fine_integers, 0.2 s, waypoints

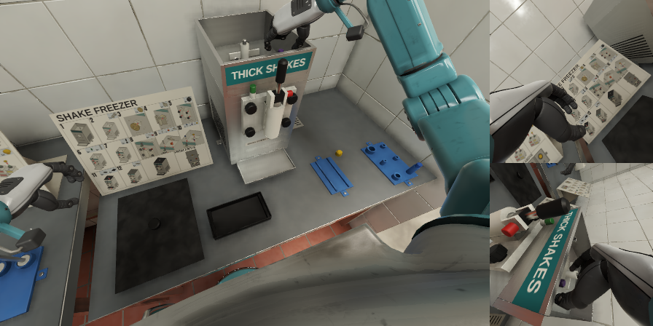R 600 -301 1123, 54 -19 -82, 33 94 0, 35, tips 15 12 124, 15 81 125, 6 43 74. L 449 277 968, 31 -5 -95, -94 16 -31, 36, tips 16 -21 124, 24 -72 125, 6 -72 125. Base. Camera 139 -25 1343, 53 -20 -82, -35 -94 0
59971,-30116,112311,4265,25020,-1361,3488,1509,1229,12429,1519,8085,12498,581,4349,7394,44945,27749,96834,-18776,22329,-3558,3557,1574,-2135,12445,2409,-7158,12504,643,-7225,12484,0,0,0

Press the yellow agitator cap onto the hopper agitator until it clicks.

57380,-29594,115103,4642,25040,-1337,3485,1492,1244,12430,1520,8107,12500,578,4373,7329,44916,27767,96839,-18775,22327,-3558,3563,1603,-2103,12445,2413,-7160,12502,645,-7244,12482,-1,-5,0
